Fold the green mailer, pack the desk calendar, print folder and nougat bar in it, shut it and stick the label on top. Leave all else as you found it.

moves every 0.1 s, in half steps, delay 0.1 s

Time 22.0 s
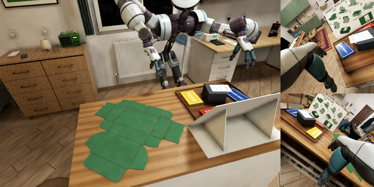C535 R519629499501600500535500406119t521486652i530630654m506630655e452504595 L664619500500600499466501594119t522514652i530370654m506370654e734606599

hold
R500496500e494502502 L500496500
R500486500e484504506 L500486500e490510496
R500474500e476500508 L500472500e484512494
R500462500e472494508 L500462500e482502494
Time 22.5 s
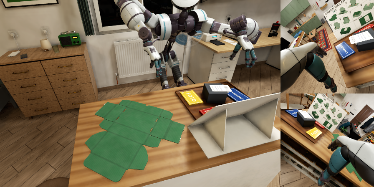C535 R520626499501600500535499406119t521486652i530630654m506630655e449505596 L664616500500600499466501594119t522514652i530370654m506370654e733608598

R498452500498500500500e474486510 L500450500e482488494
R500444500e476478514 L498442500498500498500e482480492
R500446500e480478512 L500444502e484474496
R500454500e480482504 L500454502e488472500
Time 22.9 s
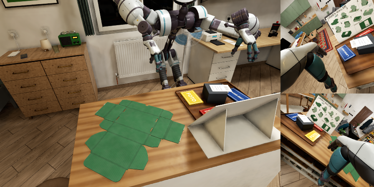C535 R519614499501600499535498406119t521486652i530630654m506630655e444501599 L664604500501600498466502594119t522514652i530370654m506370654e729604597

R500458500e478482502 L500458500e488470502
R500456500e478482502 L498454498e488466502
R500454500e478480504 L498452500e488464504
R500456500e478482502 L500456502e490464506
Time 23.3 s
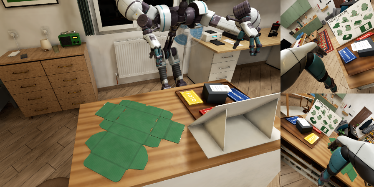C535 R519605499501600499535499406119t521486652i530630654m506630655e440497599 L664594500501600498466502594119t522514652i530370654m506370654e727597597

R500456500498500500500e478484502 L500456502498500500500e488464508
R500456500e476486502 L500456500e488462510
R500454500e476486500 L500454500e488458510
R500458500e476488500 L500456500e486458510
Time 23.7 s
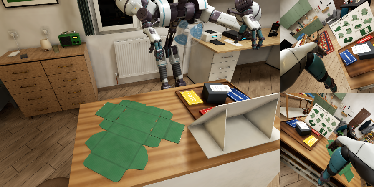C535 R519595499501600498535498406119t521486652i530630654m506630655e435494600 L664585500501600497466503594119t522514652i530370654m506370654e724588599

R500458500e476492500 L500458500e486462512
R502458500e474496500 L500458500e484462512
R502458500e474502500 L498460500e482462514
R500462500e472506498 L498464500e480464516
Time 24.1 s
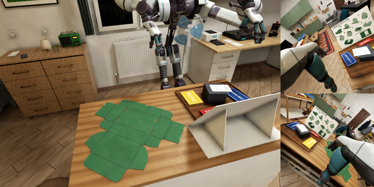C535 R520587499501600498535498406119t521486652i530630654m506630655e431492599 L664577501501600497466503594119t522514652i530370654m506370654e722582600

R500466500e470516496 L500468500e478466520
R500472500e470528494 L500474500e476470522
R500484498502500500500e474536490 L502488500502500500500e474478524
R502500500e482538488 L500506498504500500500e476500514
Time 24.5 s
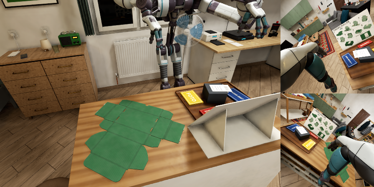C535 R519580500501600499534498406119t521486652i530630654m506630655e424498598 L664570501501600498466502594119t522514652i530370654m506370654e716574605

R502508498502500502500e490530490 L500512496e484512504
L502514498
L502496498
R502488500
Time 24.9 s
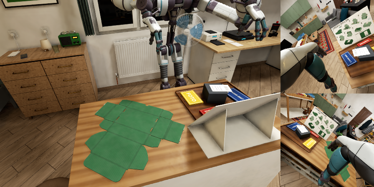C535 R519582499500600500534500406119t521486652i530630654m506630655e423502596 L664573500501600500466500594119t522514652i530370654m506370654e714576606

hold
hold
B500498500
B501496500
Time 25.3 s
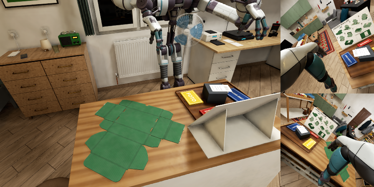C535 R519582500500600500534499406119t521486652i530630654m506630655e423501596 L664572500501600499466501594119t522514652i530370654m506370654e714576606

B501494499
B502492499
B502489499
B503487499
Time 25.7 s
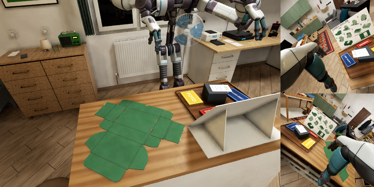C535 R517582498500600500534499406119t521486652i530630654m506630655e421501596 L662572498501600499466501594119t522514652i530370654m506370654e712576604

L498498500 B503485499
B503483498
B504481498
B504480498
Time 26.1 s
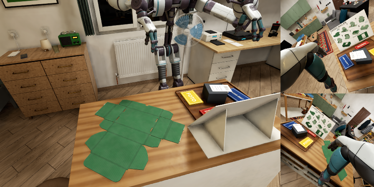C535 R510582495500600500534499406119t521486652i530630654m506630655e415501593 L655572495501600499466501594119t522514652i530370654m506370654e706576601

B505478498
B505475498
B505473498
B505472498
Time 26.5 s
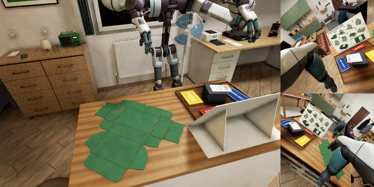C535 R501581490500600499533499406119t521486652i530630654m506630655e407501589 L646572489501600499467501594119t522514652i530370654m506370654e698576595

B506471497
B507469497
B507467497
B507466497
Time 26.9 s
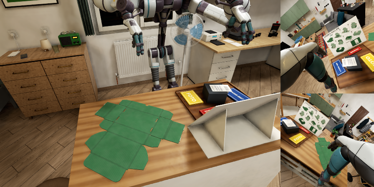C535 R489581484500600499532499405119t521486652i530630654m506630655e396501584 L634572482501600499468501595119t522514652i530370654m506370654e687576587

B507465497
B507464497
B507462497
B507461496
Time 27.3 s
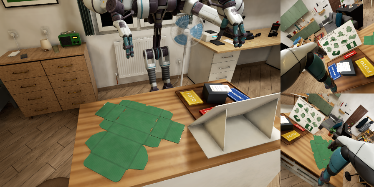C535 R474581477500600499532499405119t521486652i530630654m506630655e382501577 L619572473501600499468501595119t522514652i530370654m506370654e673576579

B508461496
B508460496
B508459497
B508459497
